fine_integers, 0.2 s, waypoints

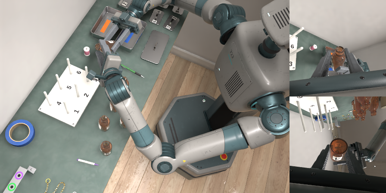R 590 -234 220, 69 71 -11, -66 69 30, 47. L 626 -211 251, 8 -94 -33, -31 -34 89, 44. Camera 713 433 1173, -21 -39 -90, -97 23 12
59028,-23416,21995,-4279,17009,8241,4731,62615,-21115,25068,19035,-2544,2896,4427

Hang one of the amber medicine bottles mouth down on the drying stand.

59180,-23647,21995,-4285,16998,8223,3457,62665,-20911,25068,19048,-2638,2916,7027
